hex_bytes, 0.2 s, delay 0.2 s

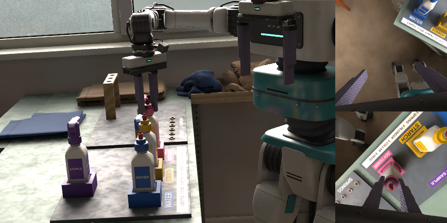R -87 444 1614, 0 100 0, -80 0 -60, 35. L 209 277 1241, 0 100 0, -57 0 82, 128. Base. Camera 610, -2 27 96, 100 6 0

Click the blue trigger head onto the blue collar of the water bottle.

800800800800800800A00800800800800800800000800800800
